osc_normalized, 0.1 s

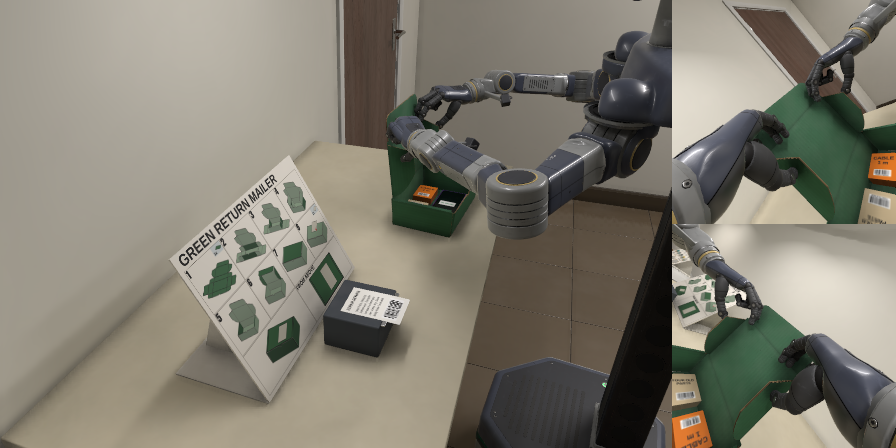R 536 -94 209, 48 46 -75, 48 58 66, 45, tips 13 17 124, 24 77 125, 6 78 125, -10 41 59, -22 41 53. L 537 89 209, 48 -47 -74, -47 58 -67, 47, tips 12 -16 124, 24 -79 125, 7 -76 125, -9 -40 62, -21 -39 56. Base. Camera 102 1274 742, 40 -76 -51, -89 -46 -2

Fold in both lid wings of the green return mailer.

[0.004, -0.020, 0.000, -0.054, -0.003, 0.085, -0.16, 0.000, -0.021, 0.000, 0.000, 0.010, 0.000, 0.000, 0.009, 0.000, 0.000, 0.000, 0.000, 0.000, 0.000, 0.000, 0.005, 0.024, -0.003, 0.053, -0.007, -0.091, 0.01, -0.002, 0.010, 0.000, 0.000, 0.000, 0.000, 0.003, -0.007, 0.000, 0.000, 0.000, 0.000, 0.000, 0.000, 0.000, 0.000, 0.000, 0.000]
